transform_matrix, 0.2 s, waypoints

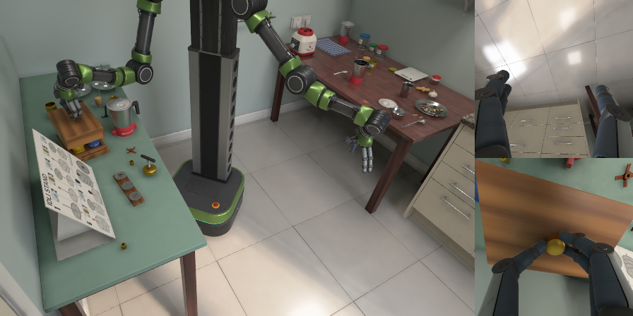R 486 -431 178, 0 0 -100, 23 97 0, 17, tips 0 -17 144, 12 16 146, -12 18 146. L 229 820 127, 6 13 -99, -89 -44 -11, 126, tips 0 75 145, 12 -74 147, -12 -74 147. Base. Camera 1406 594 1012, -73 -20 -66, -32 95 6
right matrix: -0.973 0.229 -0.001 0.486 0.229 0.973 0.005 -0.431 0.002 0.004 -1.000 0.178; gripper: 0.017; thumb: 0.000 -0.017 0.144; index: 0.012 0.016 0.146; middle: -0.012 0.018 0.146
left matrix: 0.445 -0.894 0.055 0.229 -0.890 -0.435 0.134 0.820 -0.096 -0.109 -0.989 0.127; gripper: 0.126; thumb: 0.000 0.075 0.145; index: 0.012 -0.074 0.147; middle: -0.012 -0.074 0.147
base: 0.000 0.000 0.000

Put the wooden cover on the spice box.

right matrix: -0.971 0.237 0.003 0.486 0.237 0.971 0.011 -0.431 0.000 0.011 -1.000 0.168; gripper: 0.002; thumb: 0.000 0.005 0.133; index: 0.012 -0.001 0.139; middle: -0.012 -0.005 0.136
left matrix: 0.445 -0.894 0.055 0.229 -0.890 -0.436 0.134 0.820 -0.096 -0.108 -0.989 0.127
